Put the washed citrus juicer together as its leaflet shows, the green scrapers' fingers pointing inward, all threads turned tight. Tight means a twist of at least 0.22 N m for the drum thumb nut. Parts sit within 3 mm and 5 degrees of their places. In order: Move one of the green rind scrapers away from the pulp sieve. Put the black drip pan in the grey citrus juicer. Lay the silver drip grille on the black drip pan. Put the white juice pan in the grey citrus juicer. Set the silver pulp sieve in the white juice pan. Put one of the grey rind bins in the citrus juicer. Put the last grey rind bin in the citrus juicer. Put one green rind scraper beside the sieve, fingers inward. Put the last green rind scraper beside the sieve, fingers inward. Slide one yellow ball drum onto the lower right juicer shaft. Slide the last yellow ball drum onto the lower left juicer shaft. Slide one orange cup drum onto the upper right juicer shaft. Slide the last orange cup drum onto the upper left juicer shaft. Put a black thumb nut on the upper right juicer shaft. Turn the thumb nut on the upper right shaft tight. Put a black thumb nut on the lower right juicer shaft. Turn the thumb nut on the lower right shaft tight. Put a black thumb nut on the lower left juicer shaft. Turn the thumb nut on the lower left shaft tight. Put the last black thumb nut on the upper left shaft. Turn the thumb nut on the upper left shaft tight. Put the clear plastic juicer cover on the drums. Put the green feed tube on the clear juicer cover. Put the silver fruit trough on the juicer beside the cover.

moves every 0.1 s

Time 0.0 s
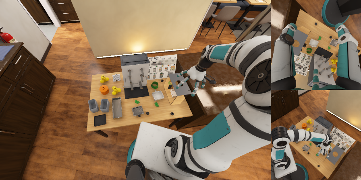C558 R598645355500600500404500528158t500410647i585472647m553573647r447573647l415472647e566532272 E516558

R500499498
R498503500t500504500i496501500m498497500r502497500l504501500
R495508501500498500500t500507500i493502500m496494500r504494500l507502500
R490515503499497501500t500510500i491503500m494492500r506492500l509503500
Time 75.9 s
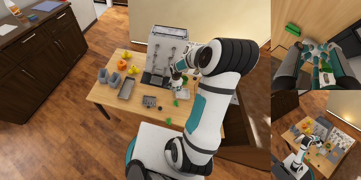C558 R591686370527596496544491589030t500477647i521493646m513519646r487519646l479493646e565549305 E516558

hold
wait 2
R502503499
R503509499
R504514498
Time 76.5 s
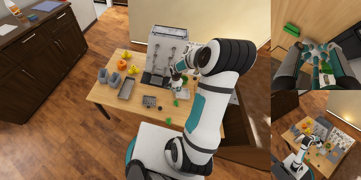C558 R592689370527596496544491589030t500477647i521493646m513519646r487519646l479493646e566550307 E516558

R505517498500501500500
R506517498
R505516498
R504511498
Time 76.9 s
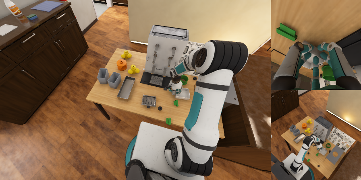C558 R594696369527596495545492589030t500477647i521493646m513519646r487519646l479493646e567554311 E516558

R503506498
R501503498
hold
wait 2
Rt500504499i497501500m499498500r501498500l503501500
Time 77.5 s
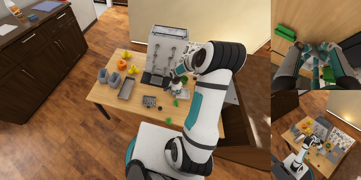C558 R594698369527596495545491589030t500477647i521493646m513519646r487519646l479493646e568555312 E516558

Rt500506499i496502500m498497500r502497500l504502500
Rt500505500r502496500l505502500
Rt500504500i496502500m497497500r503496500l505502500
Rt500504500i496501500m497497500r503496500l505502500
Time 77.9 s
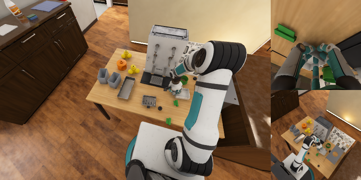C558 R594698369527596495545491589021t500483646i517495646m512516646r489515646l483495647e568555312 E516558

Rt500505500i496501500m497496500r503496500l505502500
Ri495501500m498496500r503496500l506502499
Rt500505500i495501500m497496500r501500500l501500499
Rt500505500i495502500m497496500r500500499
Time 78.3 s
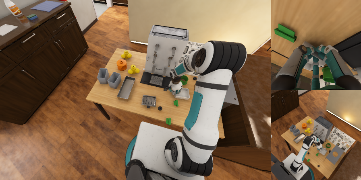C558 R594698369527596495545491589014t500486647i513496647m509512647r490513648l486496647e568555312 E516558

Rt500506500i495502500m497496500
Rt500507499i494502499m496495499
Rt500507499i492502502
Rm495493501
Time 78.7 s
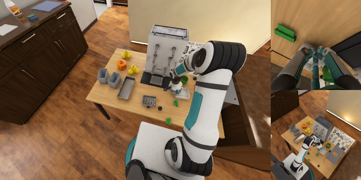C558 R594698369527596495545491589010t500490649i510497650m507510648r489514647l484496647e568555312 E516558

R501499499m495493501
Rt500509495i486504492m494490495r506494496l509501496
Rt500519488i472508481m487481481r514483487l522505487
Rt500527480i462512467m481472468r521474476l532508476
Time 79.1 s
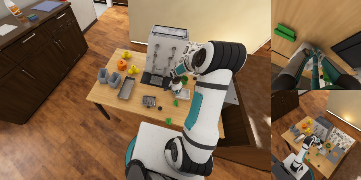C558 R594698369527596495545491589006t500492648i508499651m504508650r489513647l485497647e568555312 E516558

Rt500528479i460512464m481470466r522473474l533509473
R500498499t500526480m481471469l531508475
R500495499i462510466m482471470r520475476
R501492499
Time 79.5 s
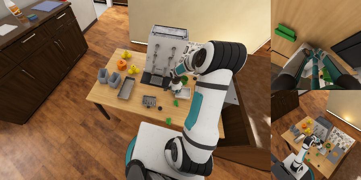C558 R594697369527596495545492589003t500495646i507500650m503509647r490510645l488498645e568555311 E516558

R501488499
R500485500
R500483500
R501485499
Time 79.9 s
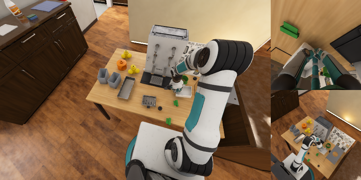C558 R594691369527596495545491589003t500495646i507500649m503509647r490510645l488498645e567552308 E516558

R501487499
R500491499
R500495499
hold
